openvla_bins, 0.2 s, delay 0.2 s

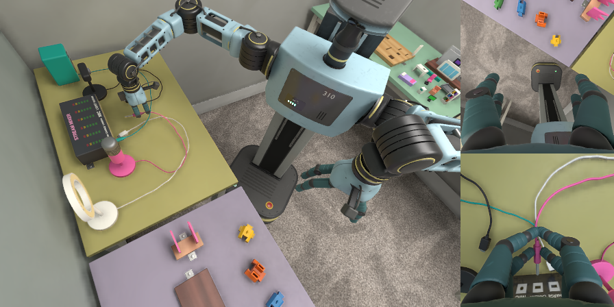R -346 -166 930, -6 47 88, 43 81 -40, 0, tips 19 -3 130, 19 6 133, -19 11 130, -19 -11 130. L 223 96 530, -13 49 86, -86 -49 15, 112, tips 19 66 131, 19 -66 131, -19 -66 131, -19 66 131. Base. Camera 1612, 13 -49 -86

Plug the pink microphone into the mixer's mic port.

113 131 133 129 127 128 0 128 128 128 128 128 128 128 128 128 128 128 128 128 128 128 128 128 128 255 128 128 128 128 128 128 128 128 128 128 128 128 128 128 128
